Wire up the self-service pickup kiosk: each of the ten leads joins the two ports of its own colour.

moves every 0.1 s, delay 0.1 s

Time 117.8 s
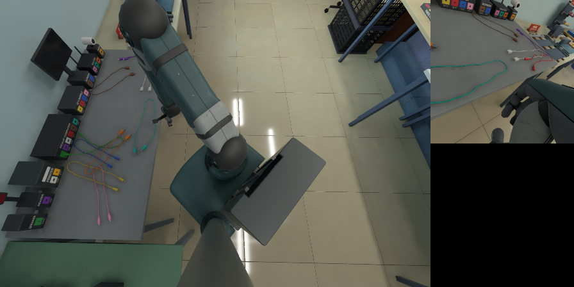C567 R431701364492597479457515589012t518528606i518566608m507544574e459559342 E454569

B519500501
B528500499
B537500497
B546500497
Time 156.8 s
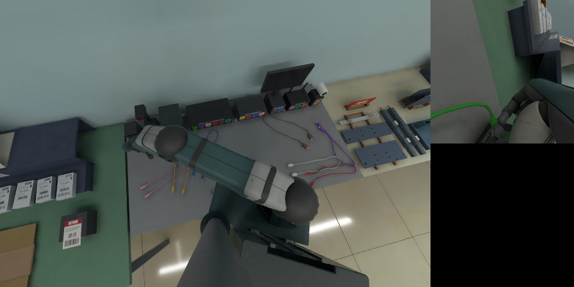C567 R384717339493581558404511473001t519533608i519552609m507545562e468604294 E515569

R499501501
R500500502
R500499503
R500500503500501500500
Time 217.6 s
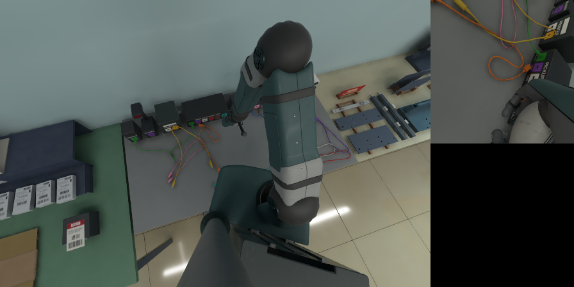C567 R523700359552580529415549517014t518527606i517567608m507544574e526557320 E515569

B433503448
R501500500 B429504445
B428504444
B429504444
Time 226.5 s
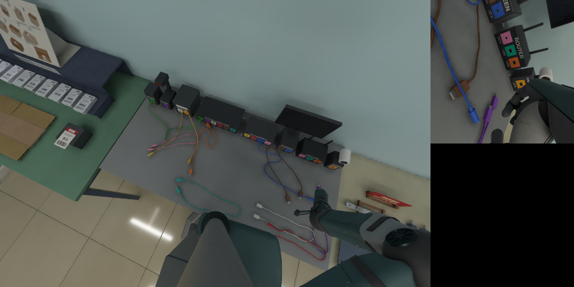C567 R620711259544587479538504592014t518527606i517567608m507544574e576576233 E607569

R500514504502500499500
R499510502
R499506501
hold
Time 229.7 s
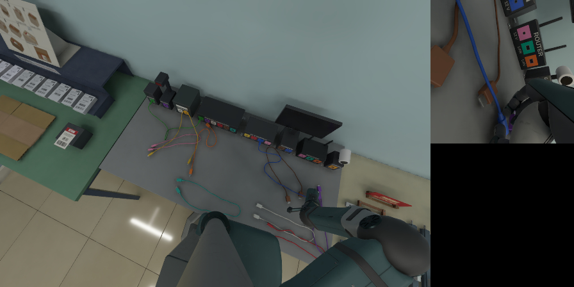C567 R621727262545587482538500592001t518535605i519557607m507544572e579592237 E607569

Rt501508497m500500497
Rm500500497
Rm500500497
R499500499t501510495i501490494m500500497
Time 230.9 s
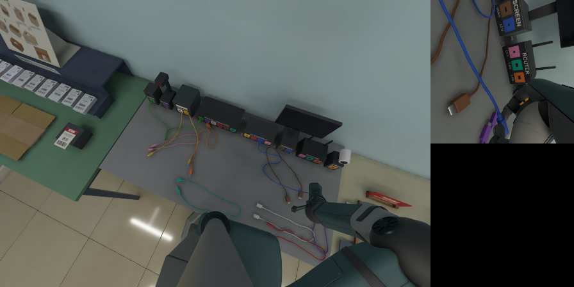C567 R618710268551584480523509597001t518535607i519557608m507545562e573577237 E607569

R495489508495493499500
R495489510495492498500
R490485515492487497500
R486480521489481496500
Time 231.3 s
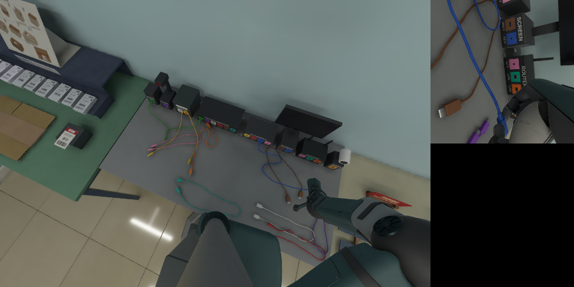C567 R615705271556581481511516598001t519535606i519557608m507545562e569572238 E607569

R484482524487478495500
R484486525488477494500
R484492524489478494500i501493496
R485495522490480495500i501494497
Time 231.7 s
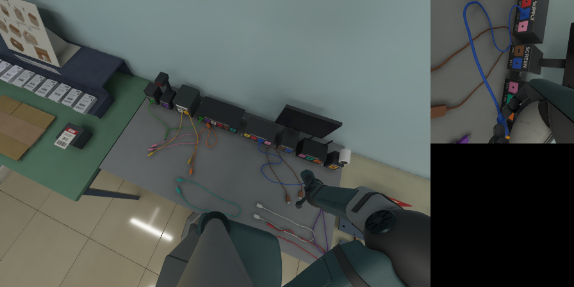C567 R610698281567573486483533593001t518535606i519557608m507545562e562566241 E607569

R491498514494488497500
R496499507497494499500
R494501508496492498500
R489502516493486497500
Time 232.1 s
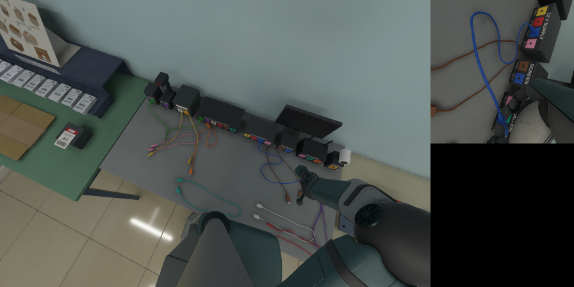C567 R607697287572569491470542586001t519535606i518557608m507545562e558565243 E607569

R485505522491480495500
R483508525490477494500
R483513524490476494500t500507497i501493496
R484515523490477494500t500508496i502491495
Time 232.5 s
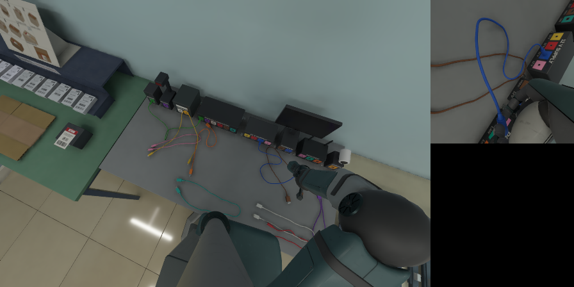C567 R601700296577563504452555568001t518535606i518557608m507545562e555567248 E607569

R486514519492482496500t501510495i502490494
R490511514495488497500t501511495i502489493
R493509508497492498500t501512494i502488492
R494508508498492498500t501508496i502491494
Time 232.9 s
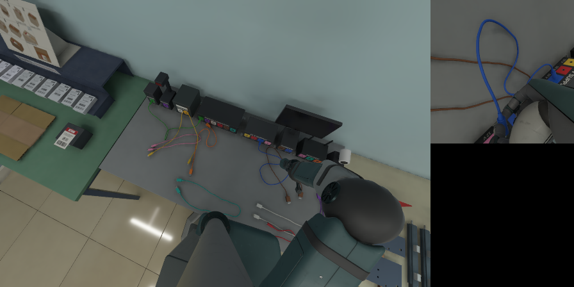C567 R597705303579559516441564549001t518535606i518557608m507545562e553573253 E607569

R492515515496488497500t500505498i500494496
R491523523494484496500
R494525526494486497500
R499521525497491498500t502507497i502493496
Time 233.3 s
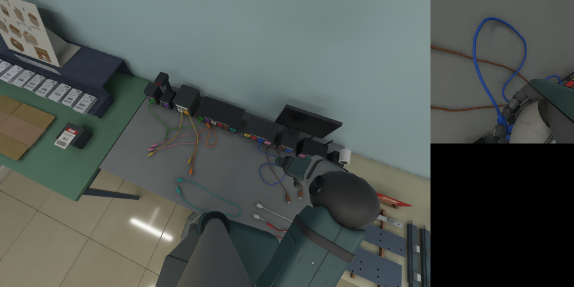C567 R594712311578557526437570534001t517535606i518557608m507545562e552579257 E607569

R503515520499496499500t501509496i501491496
R504510515t501510495i502490495
R502505509t500506497i501494497
hold
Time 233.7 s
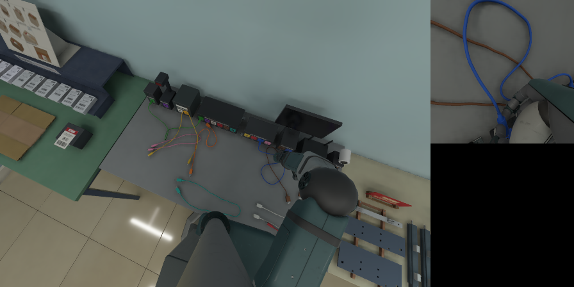C567 R595718318577557529436571529001t517535606i519557608m507545562e552588261 E607569

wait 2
R500500500
hold
R501500501499500500500
R502500502
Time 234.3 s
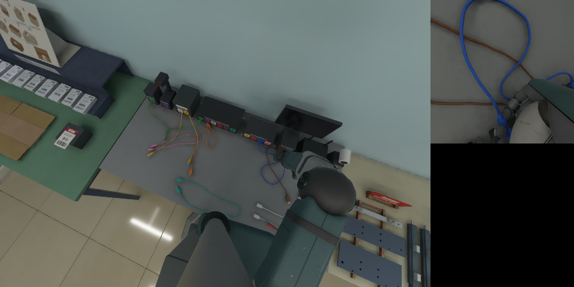C567 R595718319577557529436571529001t517535606i518557608m507545562e552589261 E607569

R502501502499500501500
R502501502498500501500
R502501502498500501500
R501501502
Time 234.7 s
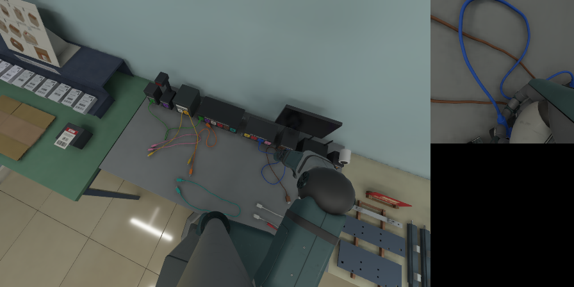C567 R596718320576558528436571527001t517535606i518557608m507545562e552590261 E607569

R501501502499501501500
R502501502
R502501502499500501500
R501500503
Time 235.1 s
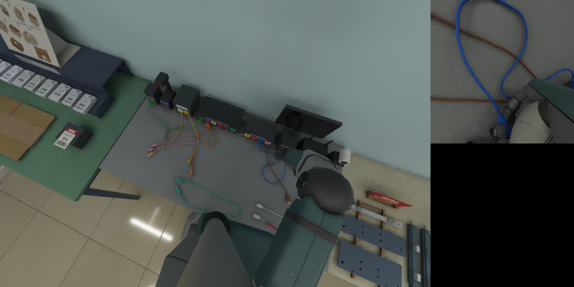C567 R596719321576560527435571527001t517535606i518557608m507545562e552591262 E607569

R501499503
R501499503
R502499502
R501498501
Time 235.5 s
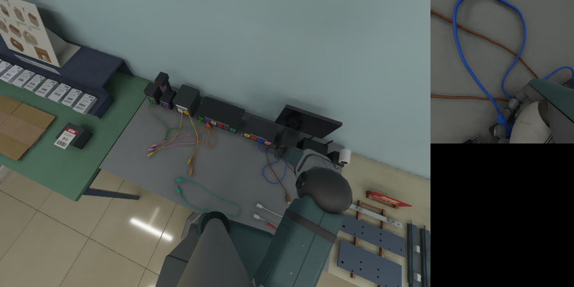C567 R597719322575560526434571526001t517535606i518557608m507545562e552592262 E607569

R501500501
R500502501
R500502501
R501500502
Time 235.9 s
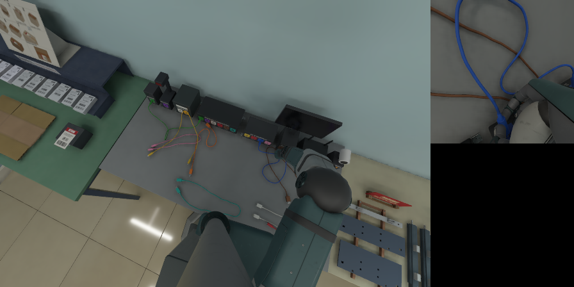C567 R597719322575560526434571526001t517535606i518557608m507545562e552592262 E607569

R501499503
R501499503
Rt501508497i501492496
Rt502509496i502491495
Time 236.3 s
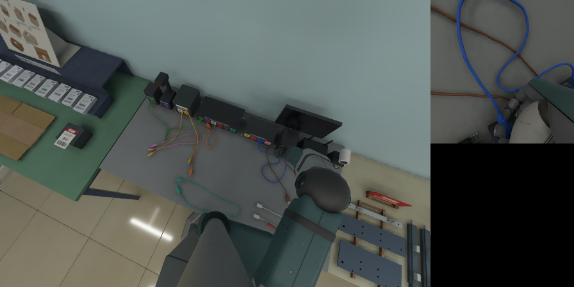C567 R597719323575560526434571526001t517535606i518557608m507545562e552593262 E607569

Rt501511495i502490494
Rt501512495i502489494
Rt502515492i503486491
R502500501t502517490i503483489
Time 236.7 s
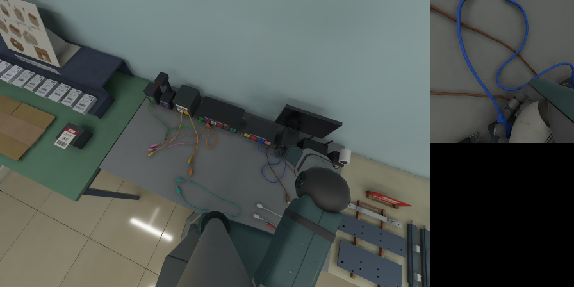C567 R597719323575560526434571526001t518535606i518557608m507545562e552593262 E607569

R502500502t502518490i504483489
R502500502
R502500503
R503499505
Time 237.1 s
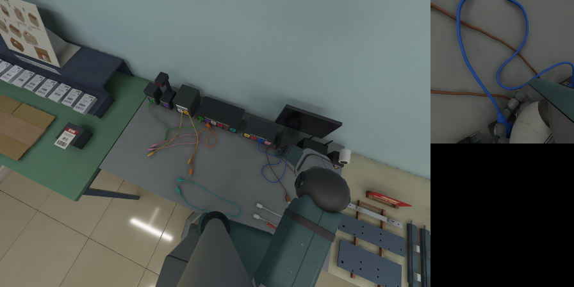C567 R598719324575560526434571526000t518536605i519556608m507545562e552593262 E607569

R503499506
R503499506
R503499506
R503499508
